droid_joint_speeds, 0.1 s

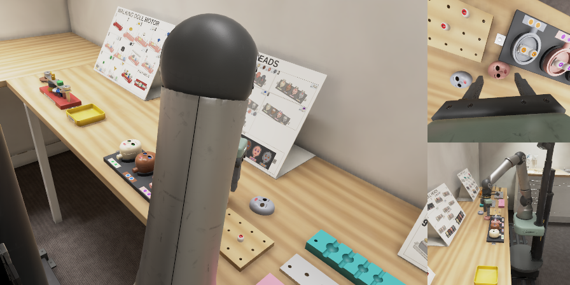R joints -17 10 23 114 -5 57 17, 378 255 55, 0 0 -100, -41 91 0, 70. Torso joints 326. Base. Camera -97 -204 558, 60 61 -52, 73 -68 5

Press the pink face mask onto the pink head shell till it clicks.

[0.00, 0.00, 0.00, 0.00, 0.00, 0.00, 0.00, 0.37, 0.000, 0.000, 0.000, 0.00]
